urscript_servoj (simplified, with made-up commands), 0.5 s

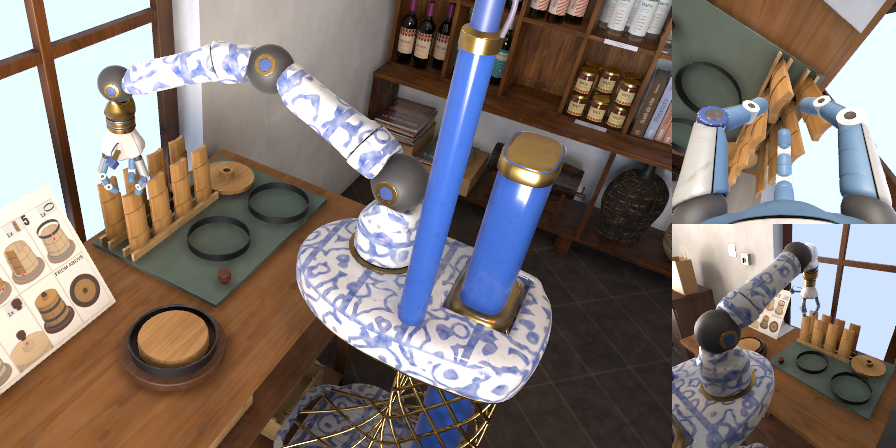R joints 6 61 38 57 -35 71 28, 661 116 200, 0 0 -100, 100 -2 0, 42, tips 0 -29 147, 25 14 146, -25 15 146. Torso joints 591. Base. Camera -247 978 1049, 32 -73 -61, -88 -47 10
servoj([0.1056, 1.0693, 0.6648, 1.0019, -0.6108, 1.2388, 0.4931])
rq_move(179)
set_thumb([0.000, -0.029, 0.147])
set_index([0.025, 0.014, 0.146])
set_middle([-0.025, 0.015, 0.146])
set_torso([0.591])
set_base([0.000, 0.000, 0.0000])

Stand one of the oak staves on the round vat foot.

servoj([0.1099, 1.1016, 0.6477, 1.0253, -0.6127, 1.1880, 0.5028])
rq_move(210)
set_thumb([0.000, -0.019, 0.147])
set_index([0.017, 0.010, 0.146])
set_middle([-0.018, 0.011, 0.147])
set_base([0.000, 0.000, 0.0001])
